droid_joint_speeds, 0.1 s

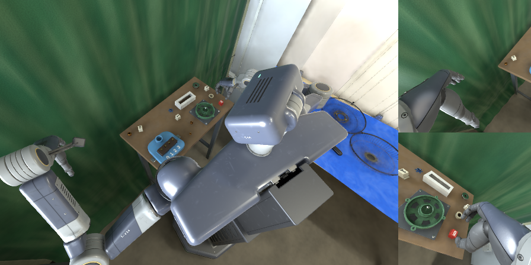R joints 79 84 -100 108 66 -48 26, 475 -300 97, 0 0 -100, 98 19 0, 46, tips 15 16 124, 24 77 125, 6 77 125, -10 40 66, -21 39 59. L joints 94 81 -41 98 87 -103 -2, 354 475 326, 0 0 -100, -100 0 0, 96, tips 15 12 123, 21 -106 124, 4 -106 125, -13 -107 122, -28 -104 102. Torso joints 598. Base. Camera -63 297 956, 39 -34 -86, -53 -84 9

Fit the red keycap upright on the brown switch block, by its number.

[0.01, -0.31, -0.24, -0.24, -0.26, 0.21, -0.13, 0.52, 0.000, 0.000, 0.000, 0.000, 0.000, 0.000, 0.000, 0.000, 0.000, 0.000, 0.000, 0.000, 0.000, 0.000, 0.000, 0.00, 0.00, 0.00, 0.00, 0.00, 0.00, 0.00, 0.00, 0.000, 0.000, 0.000, 0.000, 0.000, 0.000, 0.000, 0.000, 0.000, 0.000, 0.000, 0.000, 0.000, 0.000, 0.000, 0.001, 0.000, 0.000, 0.00]
